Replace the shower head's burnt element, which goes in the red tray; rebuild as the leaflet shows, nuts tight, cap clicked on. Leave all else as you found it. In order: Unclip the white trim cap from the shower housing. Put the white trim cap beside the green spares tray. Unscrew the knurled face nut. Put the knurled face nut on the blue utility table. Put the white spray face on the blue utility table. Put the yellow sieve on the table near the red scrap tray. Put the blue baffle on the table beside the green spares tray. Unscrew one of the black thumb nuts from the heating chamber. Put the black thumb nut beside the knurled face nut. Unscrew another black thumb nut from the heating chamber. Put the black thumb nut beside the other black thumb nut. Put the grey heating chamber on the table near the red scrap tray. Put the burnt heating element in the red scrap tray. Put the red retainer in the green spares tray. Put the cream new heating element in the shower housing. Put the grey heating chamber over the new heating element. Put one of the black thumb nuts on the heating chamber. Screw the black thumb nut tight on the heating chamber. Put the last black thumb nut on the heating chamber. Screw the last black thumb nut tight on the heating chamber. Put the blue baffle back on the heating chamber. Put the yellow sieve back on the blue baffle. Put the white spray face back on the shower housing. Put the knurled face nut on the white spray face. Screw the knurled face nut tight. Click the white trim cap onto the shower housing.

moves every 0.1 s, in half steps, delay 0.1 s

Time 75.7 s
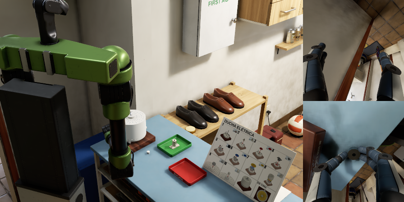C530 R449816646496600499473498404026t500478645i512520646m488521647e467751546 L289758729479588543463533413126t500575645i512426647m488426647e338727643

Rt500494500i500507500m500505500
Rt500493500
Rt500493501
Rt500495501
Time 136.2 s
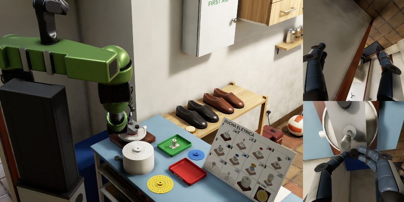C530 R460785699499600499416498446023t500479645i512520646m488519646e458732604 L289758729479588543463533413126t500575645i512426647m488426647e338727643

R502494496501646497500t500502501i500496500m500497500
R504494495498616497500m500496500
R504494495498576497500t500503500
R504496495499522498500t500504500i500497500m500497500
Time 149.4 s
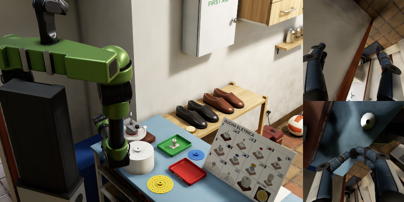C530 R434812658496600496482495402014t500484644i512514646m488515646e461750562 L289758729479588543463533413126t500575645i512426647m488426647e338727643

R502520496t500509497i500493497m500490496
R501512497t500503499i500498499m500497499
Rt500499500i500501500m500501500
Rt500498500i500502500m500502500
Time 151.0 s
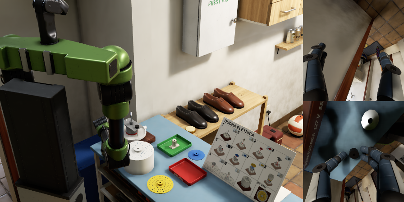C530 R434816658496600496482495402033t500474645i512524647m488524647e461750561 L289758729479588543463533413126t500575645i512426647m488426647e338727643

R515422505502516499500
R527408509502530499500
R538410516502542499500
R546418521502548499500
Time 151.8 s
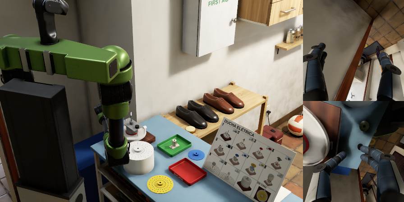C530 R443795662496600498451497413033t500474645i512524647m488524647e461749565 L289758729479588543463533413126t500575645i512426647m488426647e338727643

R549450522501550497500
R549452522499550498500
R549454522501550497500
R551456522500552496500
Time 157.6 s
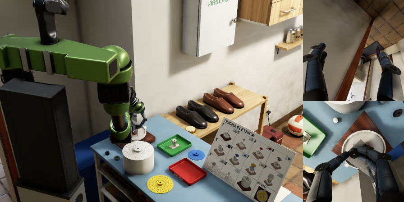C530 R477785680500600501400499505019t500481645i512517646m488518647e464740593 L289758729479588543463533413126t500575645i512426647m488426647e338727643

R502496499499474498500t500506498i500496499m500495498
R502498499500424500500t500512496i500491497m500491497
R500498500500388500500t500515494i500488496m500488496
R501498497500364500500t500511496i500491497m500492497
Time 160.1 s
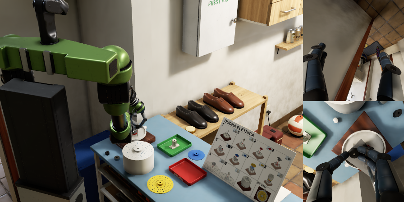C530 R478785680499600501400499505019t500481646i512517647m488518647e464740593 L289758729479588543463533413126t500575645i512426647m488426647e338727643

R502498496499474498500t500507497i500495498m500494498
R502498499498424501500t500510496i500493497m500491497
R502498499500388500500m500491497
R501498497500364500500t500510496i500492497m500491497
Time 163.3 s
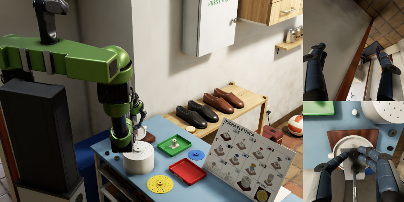C530 R477785680499600499422499437023t500479645i512519646m488519646e466745582 L289758729479588543463533413126t500575645i512426647m488426647e338727643

R503496498501646497500t500502501i500498501m500497501
R503496498501618497500t500503501i500497501
R502496496501578497500m500496501
R502496496499522498500i500499500m500499500
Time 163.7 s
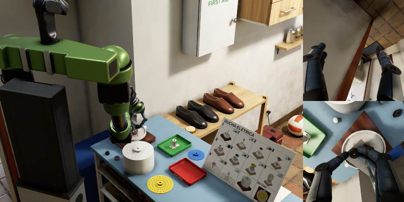C530 R477785680499600501400499505020t500481645i512518647m488518647e464740593 L289758729479588543463533413126t500575645i512426647m488426647e338727643

R502498496499474498500t500505498i500496498m500495498
R502498499498424501500t500508497i500494498m500492497
R502498499500386500500t500506497i500495498m500494497
R502498499500364500500t500507498i500495499m500494498
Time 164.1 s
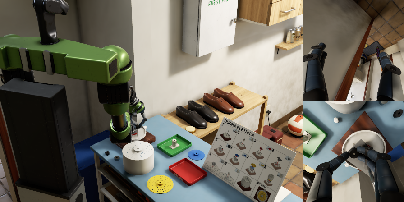C530 R477785680500600500400499491017t500483645i512516646m488516647e464740593 L289758729479588543463533413126t500575645i512426647m488426647e338727643

R501498497502352499500t500508497i500494498m500493497
R499498498502350499500t500510496i500493497m500492497
R499496498504356500500t500511496i500492497m500490497
R502496499504394500500t500513495i500492497m500490497
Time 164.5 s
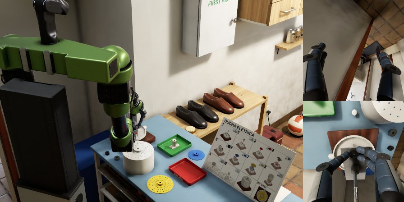C530 R477785680500600498436498424016t500483645i512515646m488516646e466744583 L289758729479588543463533413126t500575645i512426647m488426647e338727643

R502496499504436500500t500514494i500492497m500489496
Ri500491497
Rm500488496
Rt500509497i500494498m500492497
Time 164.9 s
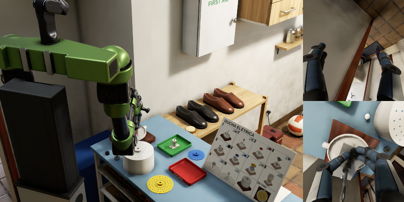C530 R477785680501600500467500405015t500483644i512515646m488516646e467746579 L289758729479588543463533413126t500575645i512426647m488426647e338727643

hold
R501496497501502502500t500507498i500495499m500494498
R502496496501512502500t500502499i500498499m500498499
R502498496500530500500t500499500i500501500m500501500
R502498496500566500500t500498500i500502500m500502500
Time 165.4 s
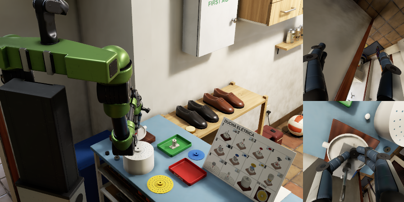C530 R477785680500600500467500406016t500483645i512516646m488517646e468746578 L289758729479588543463533413126t500575645i512426647m488426647e338727643

R502498496500604500500t500497500i500504500m500503500
R502498496500632500500
R502498496499646498500
R502498499501650497500t500499500
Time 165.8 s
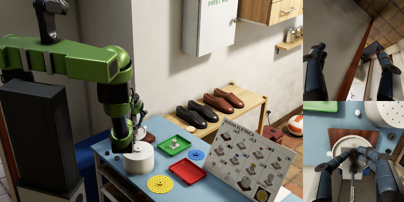C530 R477785680499600499429499430022t500480645i512519646m488520647e466745582 L289758729479588543463533413126t500575645i512426647m488426647e338727643

R503498498501646497500t500502501i500497501m500496500
R502496496501616497500t500503501m500495500
R502496496501576497500i500496501
R502496496499522498500t500501500i500499500m500499500
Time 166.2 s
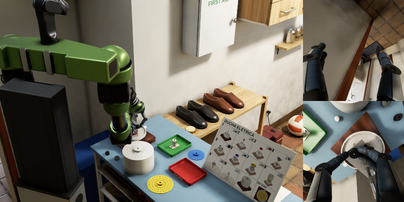C530 R477785680499600500400499499020t500480645i512518647m488518647e464740593 L289758729479588543463533413126t500575645i512426647m488426647e338727643

R501498497499474498500t500505498i500496498m500496498
R502498499498424501500t500510496i500492497m500492497
R502498499500388500500t500510496m500491497
R502498499500364500500t500510496i500491497
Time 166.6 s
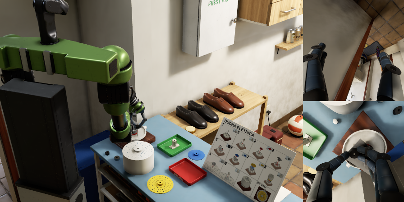C530 R477785680500600500400500498016t500483645i512516646m488516646e464740593 L289758729479588543463533413126t500575645i512426647m488426647e338727643

R501498497502354499500t500510496m500492497
R499498498502350499500t500512496i500491497m500491497
R499498498503358501500t500509497i500493498m500493498
R502496499504404500500t500503499i500498499m500498499
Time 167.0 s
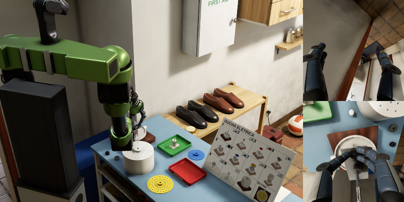C530 R477785680500600498428499431014t500483644i512515646m488515646e466744583 L289758729479588543463533413126t500575645i512426647m488426647e338727643

R502496499504466500500t500499500i500501500m500501500
R502498496503538501500t500498500i500503500m500503500
R502498496501594502500t500497500i500504500m500504500
R502498496500630500500t500497500i500504500m500504500
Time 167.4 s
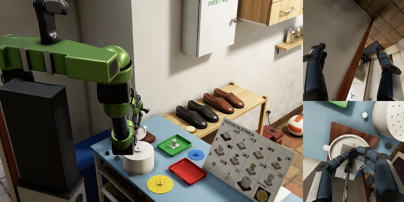C530 R477785680500600500455500411018t500482645i512516646m488516646e467746579 L289758729479588543463533413126t500575645i512426647m488426647e338727643

R502500496502646499500t500497500
R503498498501650497500i500502500
R503496498501646497500t500503500i500496500m500496500
R503496498501616497500
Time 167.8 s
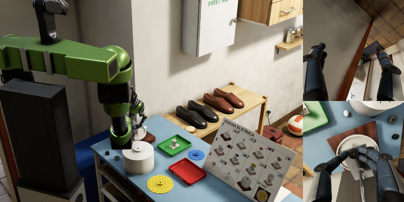C530 R477785680499600500407499463025t500478645i512520646m488520646e465743587 L289758729479588543463533413126t500575645i512426647m488426647e338727643

R502496496499576498500
R502496496499522498500t500504500m500501500
R502498496499474498500t500504499i500497499m500496499
R502498499500424500500t500508497i500493498m500492498
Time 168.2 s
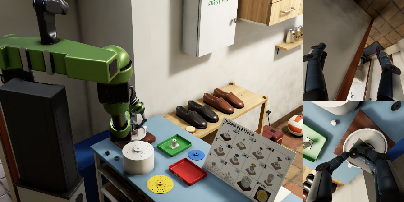C530 R477785680500600501401500512019t500481645i512516646m488518647e464738595 L289758729479588543463533413126t500575645i512426647m488426647e338727643

R502498499500388500500t500511495i500490496m500488496
R502498499500364500500i500490496
R501498497502354499500t500513495i500489496m500488496
R501498497502350499500t500513495i500489496
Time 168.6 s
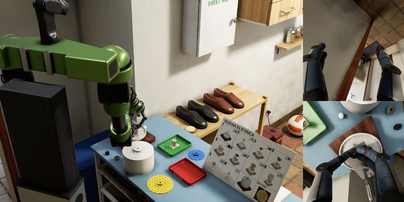C530 R477785680499600499407499464015t500483644i512515646m488516646e465742588 L289758729479588543463533413126t500575645i512426647m488426647e338727643

R501496497503358498500t500510496i500492497m500491497
R502496499t500504499i500498499m500497499
R502496499504466500500t500499500i500501500m500501500
R502498496503538501500t500498500i500503500m500503500
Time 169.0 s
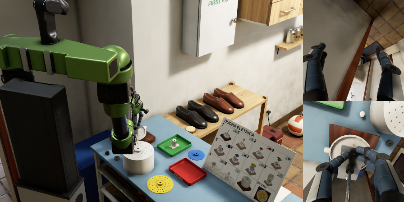C530 R477785680500600499455499410015t500483644i512514646m488516646e467746579 L289758729479588543463533413126t500575645i512426647m488426647e338727643

R502498496501594502500t500497500i500504500m500504500
R502498496500628500500t500497500
R503498498500646500500
R503498498501650497500
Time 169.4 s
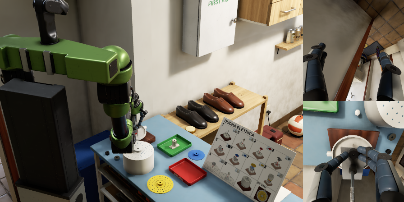C530 R477785679499600499429499429022t500479645i512518646m488519646e466745582 L289758729479588543463533413126t500575645i512426647m488426647e338727643

R503496498501646497500t500502501i500497501m500496500
R502496496501616497500t500503501
R502496496501578497500i500496500m500495500
R502496496499522498500t500499500i500499500m500500501
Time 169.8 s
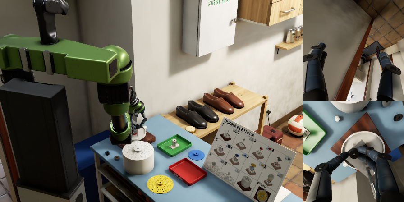C530 R477785680499600500400499499021t500480645i512518647m488518646e464740593 L289758729479588543463533413126t500575645i512426647m488426647e338727643

R502498499499474498500t500503499i500497499m500498499
R502498499498424501500t500509496i500492497m500493497
R502500499500388500500t500514494i500489495m500489495
R502498499500364500500t500510496i500491496m500492497
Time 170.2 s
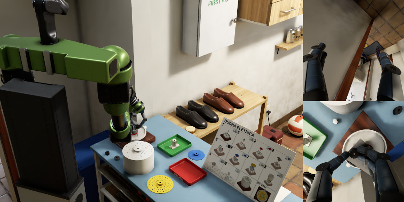C530 R477785680500600500400500498017t500482645i512516647m488516646e464740593 L289758729479588543463533413126t500575645i512426647m488426647e338727643

R502498499502354499500t500508497i500493498m500494498
R499496498502348499500t500509497i500492498m500493498
R499496498503356501500t500511496i500491497m500492497
R502496499504392500500t500512495m500491497
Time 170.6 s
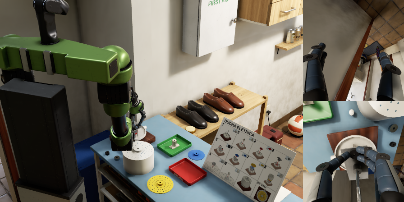C530 R477785680500600498428499431014t500483644i512515646m488515645e466744583 L289758729479588543463533413126t500575645i512426647m488426647e338727643

R502496499
Rt500513495i500490496m500490497
Rt500511496i500492497m500492497
Rt500508498i500493498m500494498
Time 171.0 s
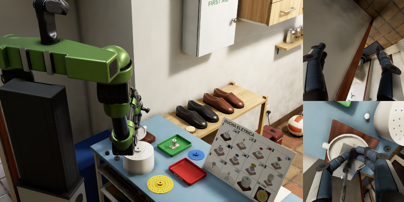C530 R477785680500600500467500406014t500484644i512514646m488515646e467746578 L289758729479588543463533413126t500575645i512426647m488426647e338727643

hold
Rt500506498i500495498m500495498
R501498497500510500500t500502499i500498499m500498499
R502498496500528500500t500499500i500501500m500501500
R502498496500566500500t500498500i500502500m500502500
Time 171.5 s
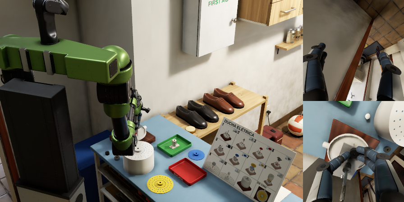C530 R477785680500600500467500406015t500483644i512515646m488515646e467746578 L289758729479588543463533413126t500575645i512426647m488426647e338727643

R502498496500604500500t500497500i500503500m500503500
R502500496500632500500t500497500i500504500m500503500
R502500496500646500500
R503498498501650497500t500499499
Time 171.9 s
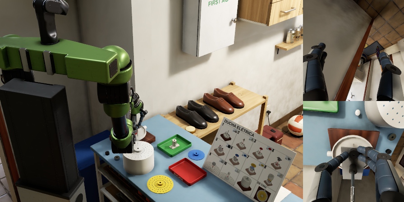C530 R477785680499600499429499429021t500480645i512518646m488518646e466745582 L289758729479588543463533413126t500575645i512426647m488426647e338727643

R503496498501646497500t500502500i500496500m500497500
R502496496501618497500t500503501m500496500
R502496496499578498500t500502501
R502496496499522498500t500503501m500501500
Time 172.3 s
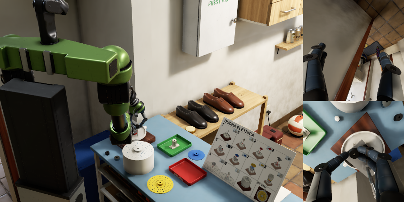C530 R477785680499600500400499499020t500480645i512517646m488518646e464740593 L289758729479588543463533413126t500575645i512426647m488426647e338727643

R503498498499474498500t500502499i500498499m500498499
R502498499500424500500t500507497i500493498m500493498
R502498499500386500500t500513494i500488496m500488496
R501498497500364500500t500513494i500487495m500488496
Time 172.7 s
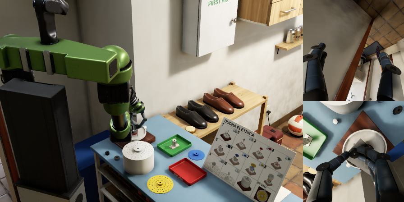C530 R478785680500600500400500498017t500482645i512516647m488517646e464739593 L289758729479588543463533413126t500575645i512426647m488426647e338727643

R501498497502352499500t500514494
R499498498502350499500t500513495m500489496
R502496499504358500500t500510496i500492497m500492497
R502496499t500503499i500497499m500497499
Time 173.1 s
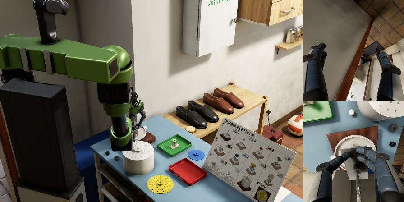C530 R477785680500600498428499430014t500483644i512514646m488515646e466744583 L289758729479588543463533413126t500575645i512426647m488426647e338727643

R502496499504466500500t500499500i500501500m500501500
R502498496502538499500t500498500i500502500m500502500
R502498496500594500500t500497500i500503500m500503500
R502498496500630500500t500497500i500504500m500503500
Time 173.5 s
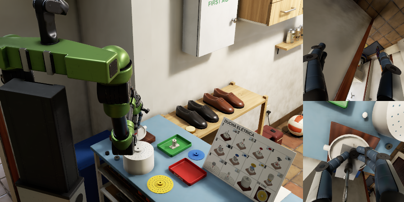C530 R477785680500600500455500411018t500481644i512516646m488517646e467746579 L289758729479588543463533413126t500575645i512426647m488426647e338727643

R502498496502646499500i500503500
R503496498502650499500m500502500
R503496498501646497500t500502501i500496500m500497500
R503496498501616497500
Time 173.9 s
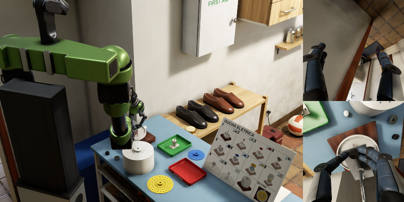C530 R477785680499600500407499463024t500479644i512519646m488520646e465743587 L289758729479588543463533413126t500575645i512426647m488426647e338727643

R502496496499576498500t500503501
R502498496499522498500t500504500i500501500m500497500
R502498499499474498500t500503499i500498499m500498499
R502500499500424500500t500508497i500493498m500494498
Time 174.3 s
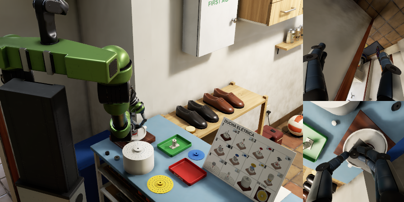C530 R478785679500600500401500512019t500481645i512517647m488518646e464738595 L289758729479588543463533413126t500575645i512426647m488426647e338727643

R500500500500388500500t500509496i500491497m500492497
R501498497500364500500i500491497m500494498
R501498497500354500500t500509497i500490497m500493498
R499498498502348499500t500511496i500489497m500492498
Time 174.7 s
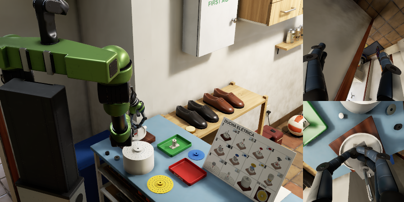C530 R477785680500600499407499464015t500484644i512515646m488515645e465742588 L289758729479588543463533413126t500575645i512426647m488426647e338727643

R499498498503358501500t500509497i500492497m500494498
R502496499504404500500t500503499i500498499m500498499
R502498499504466500500t500499500i500502500m500502500
R502498496503540501500t500498500i500503500m500503500
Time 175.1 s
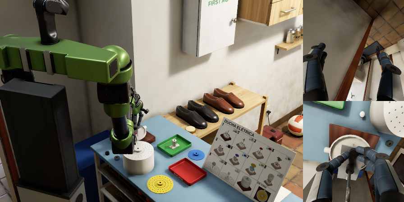C530 R477785680500600499456499410015t500483645i512514646m488515646e467746580 L289758729479588543463533413126t500575645i512426647m488426647e338727643

R502498496501594502500t500497500i500504500m500504500
R502498496500630500500t500497500i500504500m500504500
R502498496500646500500m500502500
R503498498501650497500t500499500m500501500
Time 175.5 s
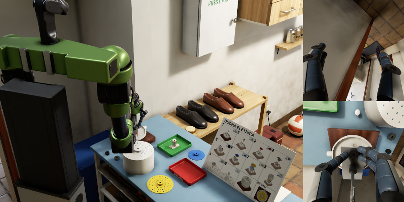C530 R477785680499600499429499429022t500479645i512518646m488519646e466745582 L289758729479588543463533413126t500575645i512426647m488426647e338727643

R503496498501646497500t500502501i500496501m500498501
R503496498500616496500t500503501i500496500m500497501
R502496496501576497500t500504501i500496500
R502496496499522498500t500501500m500499500
